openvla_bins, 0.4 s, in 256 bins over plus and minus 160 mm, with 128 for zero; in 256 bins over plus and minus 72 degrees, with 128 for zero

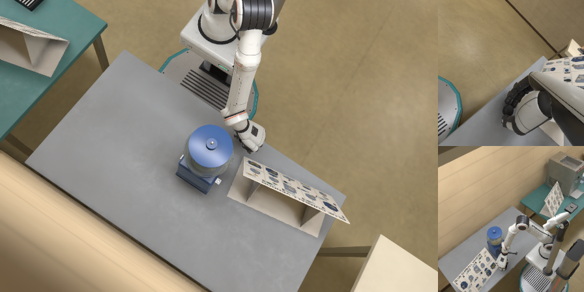R 106 -34 1593, -30 22 93, 92 32 22, 28, tips 21 40 177, 34 89 178, 9 89 178, -14 57 94, -30 55 85. Base. Camera 2263, 14 -28 -95

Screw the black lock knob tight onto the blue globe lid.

128 128 128 128 128 128 19 128 130 127 128 124 128 128 127 127 128 128 128 128 128 128 128 128 128
